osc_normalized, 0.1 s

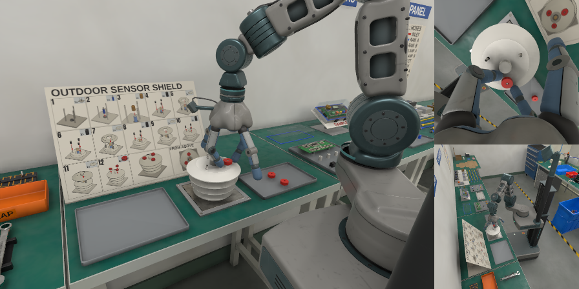R 414 144 110, 0 0 -100, 30 -95 0, 30, tips 0 -24 156, 106 0 151, 0 24 157, -108 0 150. Base. Camera -136 396 411, 85 -34 -40, -35 -93 5

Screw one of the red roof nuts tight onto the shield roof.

[0.004, -0.003, 0.000, 0.000, 0.000, 0.000, 0.54, 0.000, -0.009, 0.007, 0.026, 0.000, -0.018, 0.000, 0.000, 0.000, -0.007, 0.000, -0.009, 0.000, 0.000, 0.000]
